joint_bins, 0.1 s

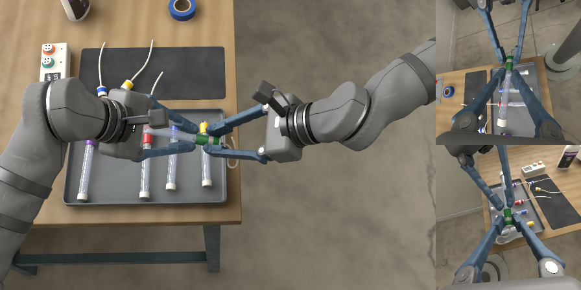R joints 93 35 -111 127 41 -44 -105, 479 54 144, 43 66 -61, 85 -52 4, 18. L joints 61 47 -60 103 -103 88 -110, 502 98 153, -7 -65 -76, -75 54 -39, 13. Camera 168 188 903, 36 -16 -92, -41 -91 0

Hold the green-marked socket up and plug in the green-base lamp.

128 128 128 128 128 128 128 73 128 128 128 128 128 128 128 1
